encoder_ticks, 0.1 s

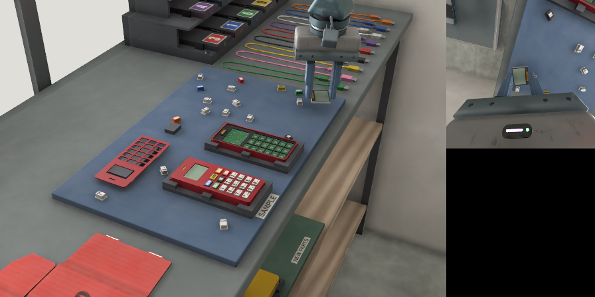R joints 20 26 7 119 -6 36 62, 481 -104 53, 0 0 -100, 94 33 0, 33. Torso joints 483. Camera 301 816 556, 31 -76 -57, -92 -38 0
2277,2343,2133,3398,1982,2454,2752,33,483

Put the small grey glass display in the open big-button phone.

2291,2342,2206,3369,1937,2492,2552,29,483
